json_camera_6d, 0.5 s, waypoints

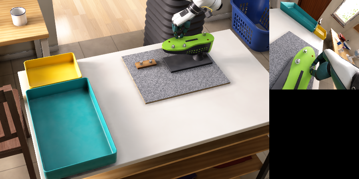R 212 -257 1795, -4 70 71, -97 15 -20, 2, tips 15 34 124, 16 57 125, 7 45 63, -10 42 56, -22 42 51. Base. Camera 2097, 4 -70 -71
{"arm": {"position": [0.212, -0.257, 1.795], "rotation": [0.245, 0.698, -0.672, -0.969, 0.146, -0.201], "gripper": 0.002, "thumb": [0.015, 0.034, 0.124], "index": [0.016, 0.057, 0.125], "middle": [0.007, 0.045, 0.063], "ring": [-0.010, 0.042, 0.056], "little": [-0.022, 0.042, 0.051]}, "base": [0.000, 0.000, 0.000]}

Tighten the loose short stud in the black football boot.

{"arm": {"position": [0.213, -0.258, 1.795], "rotation": [0.784, 0.463, -0.414, -0.620, 0.546, -0.563], "gripper": 0.013, "thumb": [0.015, 0.028, 0.124], "index": [0.015, 0.066, 0.125], "middle": [0.007, 0.044, 0.070], "ring": [-0.010, 0.040, 0.062], "little": [-0.021, 0.039, 0.056]}, "base": [0.000, 0.000, 0.001]}
